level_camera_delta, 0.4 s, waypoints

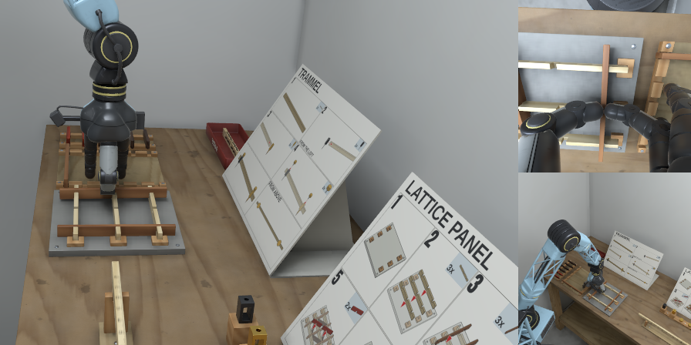R -230 542 1181, 1 100 -3, -23 3 97, 0, tips 0 -14 159, 30 96 176, 0 10 160, -30 95 176. Camera 569, 4 38 93, 99 -11 0

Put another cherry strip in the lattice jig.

R500508500500500500499t500509495i500500500m500486492r500500500
